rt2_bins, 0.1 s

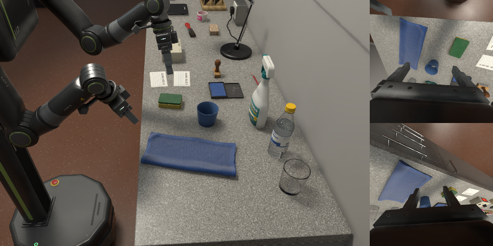R 455 -165 1058, 35 31 -88, -54 84 8, 60. L 595 -11 1147, 17 -26 -95, 2 97 -26, 110. Camera 574 -953 1716, 6 74 -67, 100 -7 2

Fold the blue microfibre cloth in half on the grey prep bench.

0 128 127 128 128 128 128 116 128 128 128 128 128 128 0
